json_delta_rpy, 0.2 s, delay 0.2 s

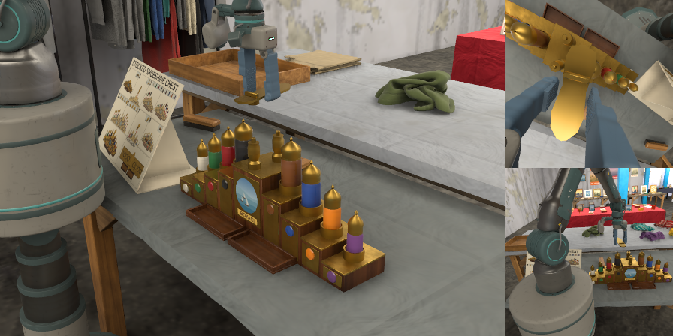R 480 -243 1006, 1 1 -100, -37 93 1, 50. Base. Camera -52 -1373 1340, 39 84 -38, 90 -43 -3

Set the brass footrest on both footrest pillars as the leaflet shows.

{"arm": {"position": {"x": -5.8, "y": -16.7, "z": -19.2}, "rotation": {"roll": 0.2, "pitch": 0.0, "yaw": -3.0}, "grip": 0.44}}
